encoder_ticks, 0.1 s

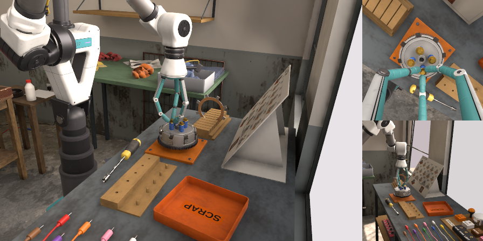R joints 148 14 -133 121 133 -51 149, 474 -29 114, 0 0 -100, 20 -98 0, 11, tips 0 -11 198, 11 6 199, -11 6 199. Torso joints 291. Base. Camera 848 -803 482, -37 84 -40, 91 42 4
3737,2204,537,3423,3566,1465,3743,11,0,-11,198,11,6,199,-11,6,199,291,0,0,2048

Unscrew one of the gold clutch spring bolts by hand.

3686,2258,592,3433,3491,1410,3523,0,0,-7,197,3,2,196,-4,2,196,290,0,0,2048
